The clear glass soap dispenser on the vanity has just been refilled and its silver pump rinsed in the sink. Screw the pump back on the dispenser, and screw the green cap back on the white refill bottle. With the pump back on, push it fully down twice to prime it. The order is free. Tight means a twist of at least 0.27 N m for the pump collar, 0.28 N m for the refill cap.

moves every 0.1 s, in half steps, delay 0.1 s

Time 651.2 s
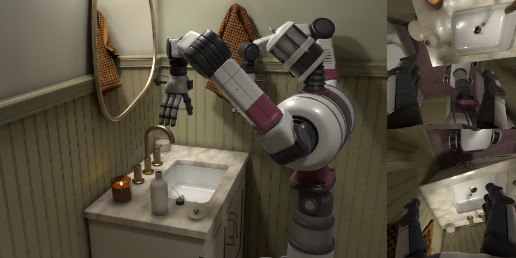C518 R558606656500600500450500414126t500425645i523574647m500574647r477574647e634531672 L489595584500600500550500586126t500576645i523426647m500426647r477426647e511533507

hold
Li500498499r500498499
Li500490495r500490495
Li500486493r500486493
Li500481489r500481489
Li500485491r500485491
Li500488492r500488492
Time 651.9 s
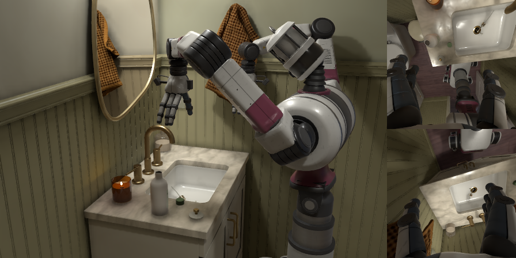C518 R558606656500600500450500414126t500425645i523574647m500574647r477574647e634531672 L489595584500600500550500586126t500576645i523409638m500426647r477409638e511533507

Li500491493r500491493
hold
Rt500501500i500499500m500499500r500499500 Lt500499500m500501500
R496506498500500498500t500509500i500491500m500491500r500491500e490504505 Lt500491500m500509500
R488516497502502496500t500512500i500488500m500488500r500488500e474504507 Lt500488500m500512500
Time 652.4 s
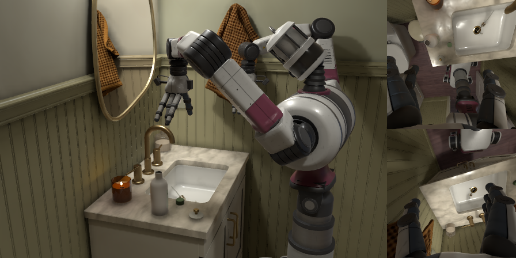C518 R558606656500600500450500414126t500426645i523573647m500573647r477573647e634531672 L489595584500600500550500586126t500575645i523398630m500427647r477398630e511533507

R474534495501504490500t500511499i500489499m500489499r500489499 Lt500489500m500511500
R460554492503508484500t500508499i500490499m500490499r500490499 Lt500491499m500511499
R447572489505510480500t500507500i500489500m500489500r500489500 Lt500493500m500511500
R439582485505512478500t500506500i500488500m500488500r500488500 Lt500494500m500511500
R437586485505516480500t500507500i500488500m500488500r500488500 Lt500494500m500512500
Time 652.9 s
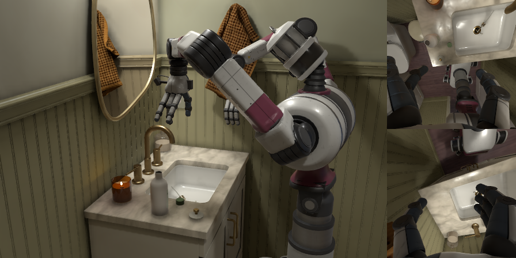C518 R548619654514599502445510417096t500440645i523554647m500554647r477554647e616530671 L489595584500600500550500586095t500560645i523398629m500446647r477398629e511533507

R437586483507520484500t500507499i500488500m500488500r500488500 Lt500493499m500512500
R439582483507522488500t500508499i500488500m500488500r500488500 Lt500492499m500512500
R441580485508522494500t500509500i500488500m500488500r500488500 Lt500491500m500512500
R441578489506522502500t500510500i500489500m500489500r500489500 Lt500491500m500505500
R442576493505520510500t500511500i500495500m500495500r500495500 Lt500491500m500505500
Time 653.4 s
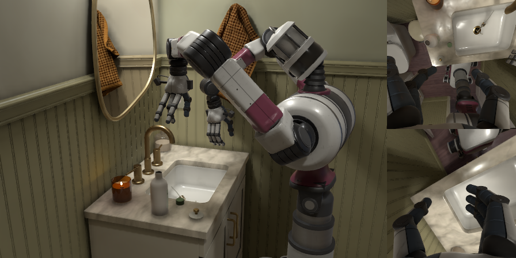C518 R532641650527596504433522429067t500451645i523535647m500535647r477535647e584539663 L488595584500600500550500586068t500550645i523398629m500464647r477398629e511533507

R440578497505516516500t500511500i500496500m500496500r500496500 Lt500491500
R438580499503512520500t500512500 Lt500491500m500502500
R434580499501508522500t500503500i500497500m500497500r500497500 Lt500497500m500506499
R434580501499506522500t500513497i500492498m500492498r500492498 Lt500486498i500504503m500523494r500504503
R434582499499506522500t500503500i500499500m500499500r500499500 Lt500498500i500499500m500501500r500499500
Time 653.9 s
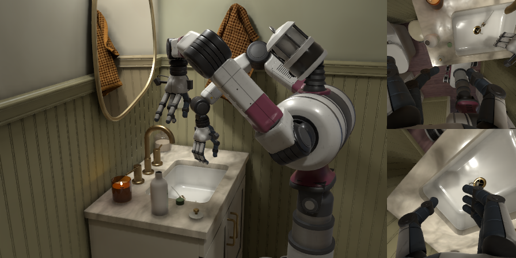C518 R516662649515599504423514438048t500464645i523529647m500529647r477529647e569552659 L489595584500600500550500586051t500539645i523398630m500470646r477398630e511533507

R434582501499506524500t500513497i500495499m500495499r500495499 Lt500497500m500493501
R432582500499504524500t500500501i500504501m500504501r500504501
R432582502497502526500 Lm500494501
R436580501497502524500
R442574503499502524500
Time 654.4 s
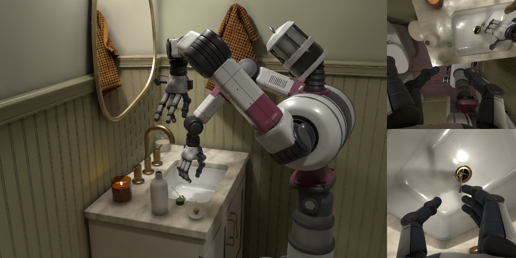C518 R498684649495600502419497441041t500470645i523529647m500529647r477529647e559569658 L489595584500600500550500586049t500535645i523398629m500468646r477398629e511533507

R454558500499502520500
R468536502499500514500
R482518503500500508500
R492508502
hold
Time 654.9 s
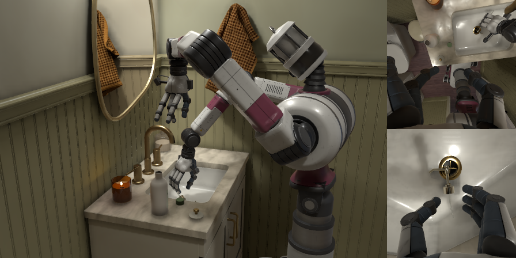C518 R489695649484599501419488442043t500469645i523530647m500530647r477530647e554582656 L489595584500600500550500586049t500535645i523398629m500467647r477398629e511533507

hold
hold
R500506502
R500514504498500500500
R498526504
R496534506498502500500
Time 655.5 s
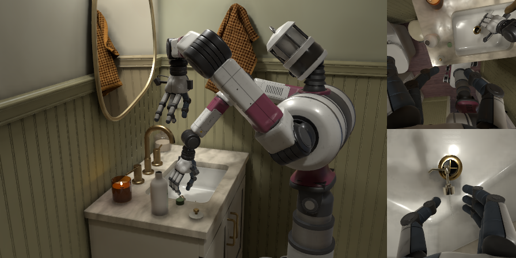C518 R489698649484599501419487442043t500469645i523530647m500530647r477530647e554583657 L489595584500600500550500586049t500535645i523398629m500467647r477398629e511533507

R498540506498502500500
R498540504
R498534502
R498528500
R498520500500500500500
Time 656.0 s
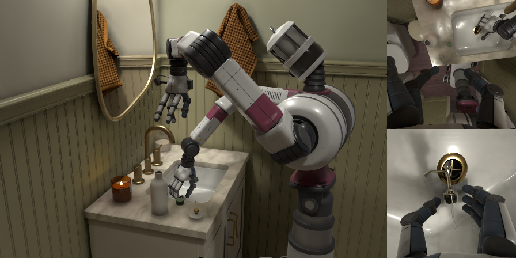C518 R488708650484599500419486443043t500469645i523530647m500530647r477530647e553593657 L489595584500600500550500586049t500535645i523398629m500467647r477398629e511533507

R500514500
R498504500
hold
hold
Rt500508500i500491500m500491500r500491500
Rt500512500i500488500m500488500r500488500
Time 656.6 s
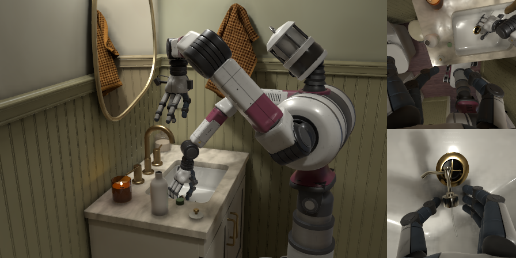C518 R488709650484599500419487443043t500469645i523530647m500530647r477530647e553595657 L489595584500600500550500586049t500535645i523398629m500467647r477398629e511533507

Rt500506500i500495500m500495500r500495500
Rt500505499i500498499m500498499r500498499
Rt500509497i500497499m500495498r500497499
Rt500514495i500493498m500491497r500493498
hold
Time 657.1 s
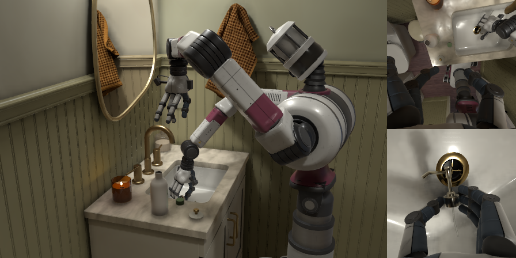C518 R488709650484599500419487443028t500478645i523521646m500523647r477521646e553595657 L489595584500600500550500586049t500535645i523398629m500467647r477398629e511533507

Rt500512496i500495499m500488497r500495499
Rt500510497i500497499m500486496r500497499
Ri500497499m500484496r500497499
Rt500510497i500497499m500483495
hold
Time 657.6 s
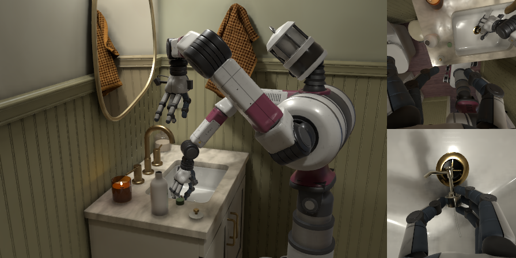C518 R488709650484599500419487443026t500482644i523515645m500525647r477513644e553595657 L489595584500600500550500586049t500535645i523398629m500467647r477398629e511533507

R500494500 L500500502
R502484502500498500500 L502500506
R506472504504488500500 L505502510498502500500
R512462507508476500500 L505502512498502502500
R523458515516456499500 L505502516498502502500
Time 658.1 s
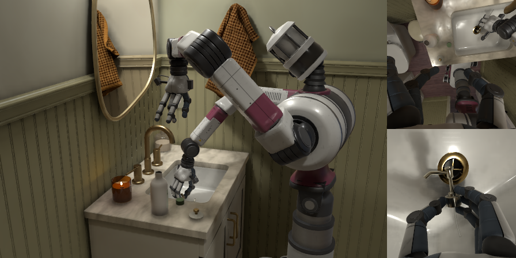C518 R488706651484599500421487440026t500481644i523514644m500525647r477513644e553592657 L489596585500600500551500586049t500535645i523398629m500467647r477398629e511533509

R531458520524436501500 L507502520498504502500
R533460522530420500500 L511504525498504502500
R533460522534414498500 L511506527498504502500
R529456517534412494500 L512506529496506502500
R527454511534412494500 L512506531496508502500e500504534
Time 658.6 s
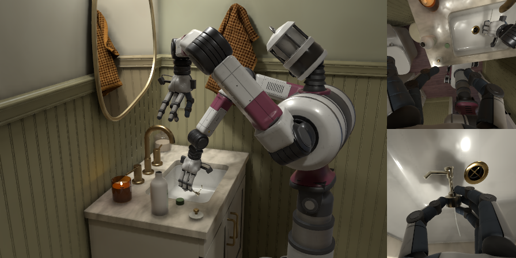C518 R497694656479597513476508403026t500481644i523514644m500525647r477513644e557573657 L491597591498600497554503584049t500535645i523398629m500467647r477398629e512532517

R522450507536412494500 L514504535498508502500
R518448501538412492500e506434454 L516504535498508502500
R512444497540414492500e505436444 L516504535498508500500
R510444493540416492500e507440440 L516506535498508500500
R507442488540418494500e513444449 L514506533500510500500
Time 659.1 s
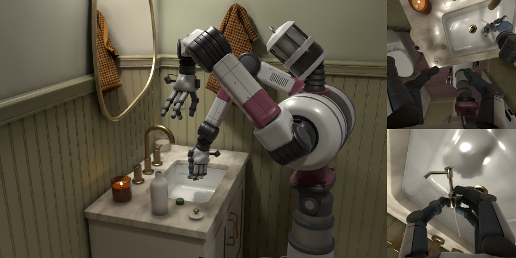C518 R501682658471593524546536419026t500481644i523514644m500525647r477513644e558559647 L495598599496600495559506580049t500535645i523398629m500467647r477398629e513532525

R503440484540420496500 L514506533500510500500
R501440480542424498500 L516504533500510500500
R499440478542426502500 L518506535500510500500
R497442476542430506500 L516506535500510500500
R497444474543432510500 L516506535500510500500
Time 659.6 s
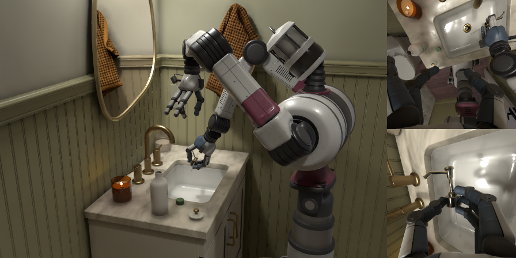C518 R501664653451582530584553494026t500481644i523514644m500525647r477513644e565544641 L499599609496600494567507574049t500535645i523398629m500467647r477398629e514534535

R497446474543436516500 L516504533500512500500e499512528
R497448474541440520500 L516506533502512498500
R499454476537446524500e517494527 L516506535502510498500
R501456478536448528500m500482495e514502531 L516506535502510498500
R503460480532450532500e508512536 L518506535502512498500
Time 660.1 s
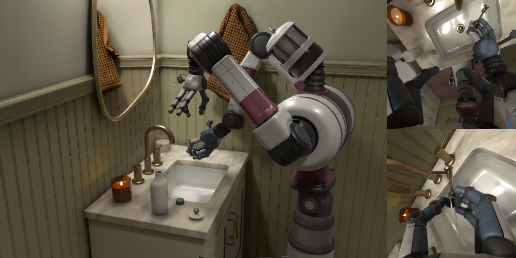C518 R500650646424560523561556556026t500481644i523514644m500525647r477513644e571541647 L503601618496600495574506567049t500535645i523398629m500467647r477398629e515537543

R503464482530454536500 L518508535502512498500
R503470484528458539500 L516508537502512498500
R505472488526460541500 L516506537502510498500
R509474489526462541500 L516508537502510498500
R511474489524462541500e485540525 L516508535502510498500
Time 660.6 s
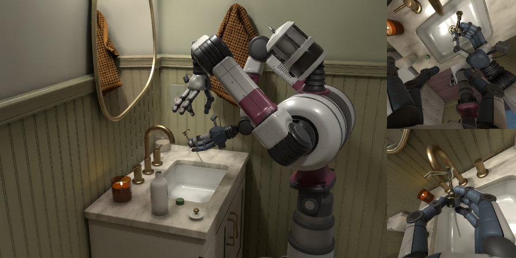C518 R501641641405531503519550585025t500481644i523514644m500524647r477513644e570546655 L508602627498600497580504560049t500535645i523398629m500467647r477398629e517539550

R514476491524464543500 L514506531504510498500
R516478493524466543500 L512504529504510498500
R524478499524466545500 L511504525504508500500
R530480500522466545500 L509504524502506500500
R538482502522470541500e506544542 L507504518502504498500
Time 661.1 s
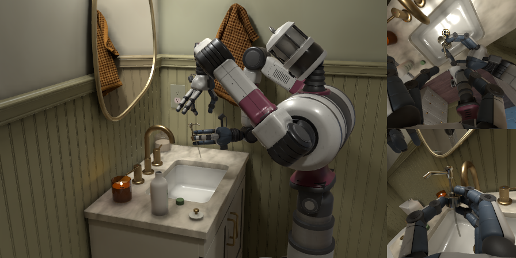C518 R505634638403496474474527593025t500481644i523514644m500524647r477513644e567557661 L511604635499600499585501552049t500535645i523398629m500467647r477398629e518542557

R540486506520474537500e523540557 L505504514502504498500
R534490508516480529500e525530549 L505502510
R524492507511486519500e520518533 L504500506
R512496501 L500500502e496504502
R504498500500498504500
